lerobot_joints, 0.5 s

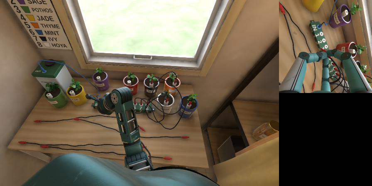R joints -58 19 114 38 -107 74, 289 446 159, 36 54 -77, 93 -25 26, 2, tips 0 -4 145, 9 5 151, -10 6 150. Torso joints 635. Base. Head 41 52. Camera 86 50 764, 47 41 -78, 66 -75 0
{"j1.pos": -57.6, "j2.pos": 19.5, "j3.pos": 114.0, "j4.pos": 37.6, "j5.pos": -107.3, "j6.pos": 74.1, "grip.pos": 1, "thumb_x.pos": 0.0, "thumb_y.pos": -4.2, "thumb_z.pos": 145.0, "index_x.pos": 9.4, "index_y.pos": 5.4, "index_z.pos": 150.6, "middle_x.pos": -10.5, "middle_y.pos": 6.1, "middle_z.pos": 150.4, "t1.pos": 635.2, "forward.pos": 0.0, "left.pos": 0.0, "turn_left.pos": 0.0, "pan.pos": 41.3, "tilt.pos": 51.6}

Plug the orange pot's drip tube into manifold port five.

{"j1.pos": -61.5, "j2.pos": 20.5, "j3.pos": 105.9, "j4.pos": 5.6, "j5.pos": -108.6, "j6.pos": 47.0, "grip.pos": 16, "thumb_x.pos": 0.0, "thumb_y.pos": -3.1, "thumb_z.pos": 144.5, "index_x.pos": -25.4, "index_y.pos": -14.5, "index_z.pos": 116.7, "middle_x.pos": 24.3, "middle_y.pos": -13.8, "middle_z.pos": 117.5, "t1.pos": 635.2, "forward.pos": -0.1, "left.pos": 0.0, "turn_left.pos": 0.0, "pan.pos": 41.3, "tilt.pos": 51.6}
